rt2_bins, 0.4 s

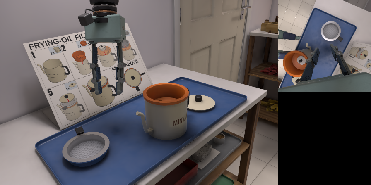R 549 147 981, -15 25 -96, 86 51 0, 47. Camera 117 508 1221, 60 -67 -43, -77 -64 -8

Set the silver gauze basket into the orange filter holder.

0 160 158 118 123 124 188 153
